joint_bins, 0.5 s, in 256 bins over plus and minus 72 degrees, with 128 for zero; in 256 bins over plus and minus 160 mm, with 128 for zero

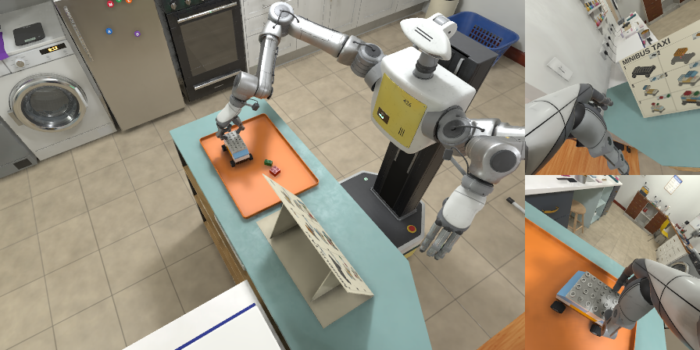R joints 94 75 -98 113 70 -56 69, 676 -303 93, -11 1 -99, 99 -4 -11, 23, tips 15 24 122, 17 79 123, 7 47 80, -11 43 71. L joints 53 131 -32 139 97 -66 67, 424 460 290, 0 0 -100, -91 -42 0, 104, tips 9 10 133, 25 -112 135, 6 -113 135, -11 -113 131. Torso joints 608. Base. Camera 977 633 1089, -25 -55 -79, -88 47 -5

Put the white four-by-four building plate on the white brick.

124 134 128 134 112 132 136 27 129 135 128 129 121 128 128 128 128 128 128 128 128 128 128 128 128 128 128 255 128 128 128 128 128 128 128 128 128 128 128 128 128 128 128 128
